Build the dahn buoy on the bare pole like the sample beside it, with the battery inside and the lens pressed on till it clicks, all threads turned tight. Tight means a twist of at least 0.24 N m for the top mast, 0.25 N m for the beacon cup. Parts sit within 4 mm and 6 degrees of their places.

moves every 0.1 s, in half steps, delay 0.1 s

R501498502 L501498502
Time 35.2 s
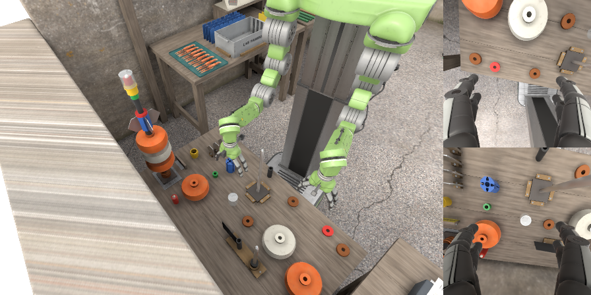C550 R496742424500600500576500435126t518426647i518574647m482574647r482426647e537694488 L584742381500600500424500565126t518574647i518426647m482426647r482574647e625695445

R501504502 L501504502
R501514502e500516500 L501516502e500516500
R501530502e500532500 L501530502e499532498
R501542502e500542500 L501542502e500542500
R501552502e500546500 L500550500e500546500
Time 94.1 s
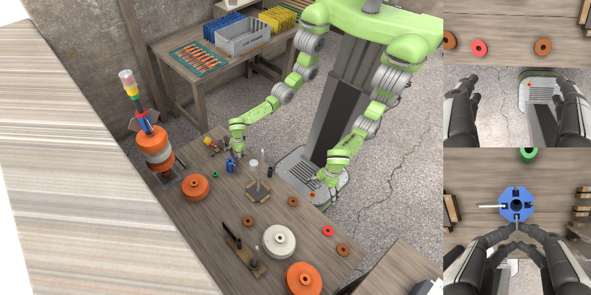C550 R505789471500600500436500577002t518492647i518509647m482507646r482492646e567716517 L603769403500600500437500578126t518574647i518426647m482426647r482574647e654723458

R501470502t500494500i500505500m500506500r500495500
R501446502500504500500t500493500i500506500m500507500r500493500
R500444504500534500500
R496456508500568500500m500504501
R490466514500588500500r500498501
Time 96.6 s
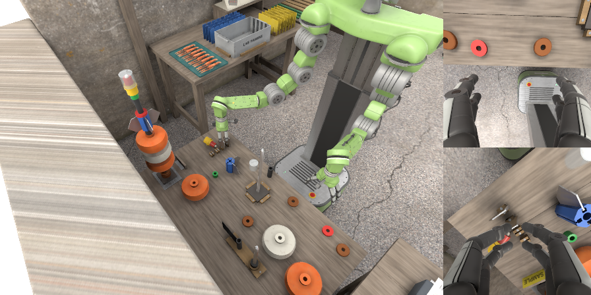C550 R484778499501600499501499400016t518484647i518516647m482516647r482484646e556723524 L603769403500600500437500578126t518574647i518426647m482426647r482574647e654723458

R481520530500598500500
R486522524500586500500
R490520519503570501500
R495512508501540502500
R501504502500514500500
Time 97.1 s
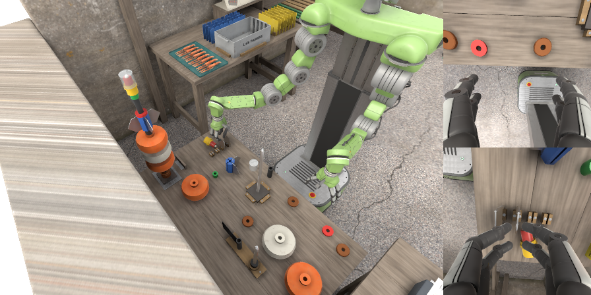C550 R480784506501600500426500432016t518484647i518516647m482516647r482484646e554724526 L603769403500600500437500578126t518574647i518426647m482426647r482574647e654723458

hold
hold
R504512499501500502500t500503500i500496499m500497500r500502500
R506524498501502504500t500505500i500494499m500495500r500505500
R504526500t500505500i500494500m500495500
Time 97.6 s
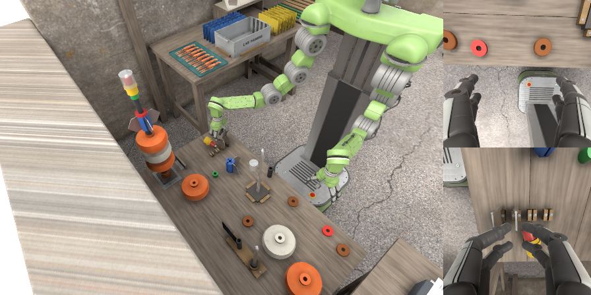C550 R480786506500600500422500437013t518486647i518514647m482515647r482485646e554725526 L603769403500600500437500578126t518574647i518426647m482426647r482574647e654723458

R502518499t500505500i500495500m500495500r500505500
Rt500505500i500495500m500495500r500505500
R502500499t500505500i500495500m500495500r500505500
Rt500501500i500498500m500494500r500505500
Rt500502499i500496498m500497499r500502499
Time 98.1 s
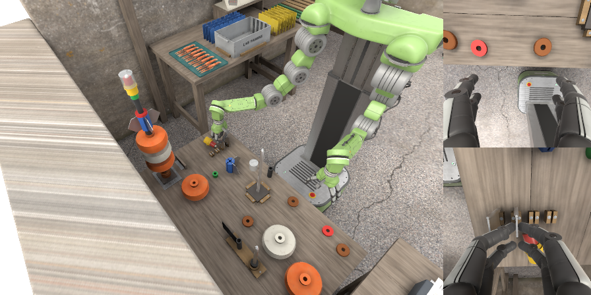C550 R480790506499600500422500438000t518492647i518508647m482508647r482492647e555726526 L603769403500600500437500578126t518574647i518426647m482426647r482574647e654723458

R503496501t500507497i500490495m500492496r500507496
R501472502t500511494i500485492m500486492r500513492
R499444496500494500500t500513494i500483492m500485492r500515492
R498422477500466500500
R500414455499436498500
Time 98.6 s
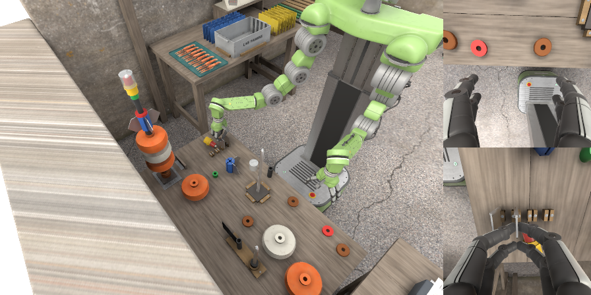C550 R480782505499600500425499434000t518493646i518507646m482505646r482494645e554724526 L603769403500600500437500578126t518574647i518426647m482426647r482574647e654723458

R502420425499416498500i500483492
R504436401499406498500
R510456388499400498500
R513470380499400498500e481452443 Le499502498
R516482375498402501500e482452439 Le499504498
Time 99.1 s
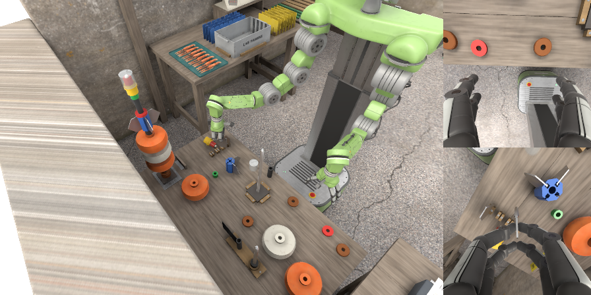C550 R480766485500600500488500401000t518493646i518507646m482505646r482494645e549716517 L603769403500600500437500578126t518574647i518426647m482426647r482574647e654723458

R515488377496408501500
R514502399498424501500
R512512423498444501500
R508512459497470499500
R502504489498490501500
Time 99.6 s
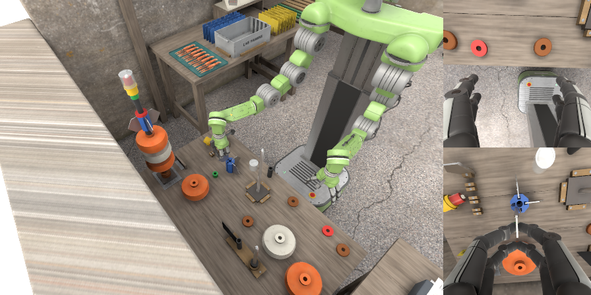C550 R484766454501600500562499422000t518493646i518507646m482505646r482494645e545705500 L603770403500600500437500578126t518574647i518426647m482426647r482574647e654724458

R501498502
R501498504498500501500
R501498502
hold
R502504499
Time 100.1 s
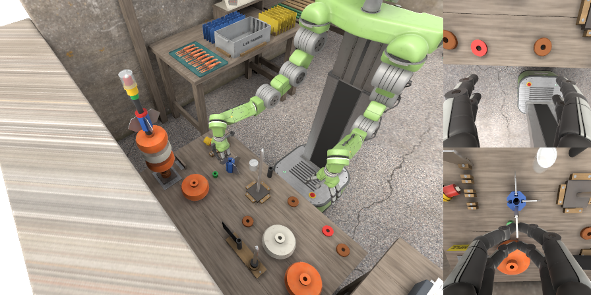C550 R484766454501600499564498423000t518493646i518507646m482505646r482494645e545705501 L603769403500600500437500578126t518574647i518426647m482426647r482574647e654724458

R502512499499500503500
R502514499
R503514501
R501520502
R501532502
